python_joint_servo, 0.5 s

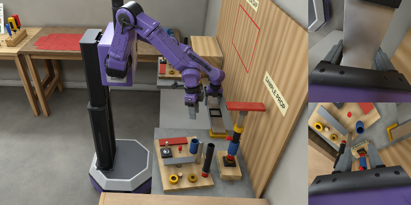R joints 169 10 -23 116 6 -46 11, 440 -421 1074, 16 -5 -99, 34 94 0, 40. L joints 82 -15 46 23 -31 -80 -34, 618 -3 824, 1 0 -100, 100 0 1, 73. Torso joints 787. Base. Camera 283 -1321 1808, -2 80 -60, 100 4 1
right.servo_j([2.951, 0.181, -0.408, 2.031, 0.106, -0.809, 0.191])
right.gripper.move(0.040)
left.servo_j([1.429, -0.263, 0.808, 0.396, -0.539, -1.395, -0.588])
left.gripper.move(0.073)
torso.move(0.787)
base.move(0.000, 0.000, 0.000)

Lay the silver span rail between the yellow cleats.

right.servo_j([2.954, 0.180, -0.409, 2.034, 0.106, -0.808, 0.190])
left.servo_j([1.361, -0.307, 0.803, 0.272, -0.534, -1.417, -0.626])
left.gripper.move(0.062)
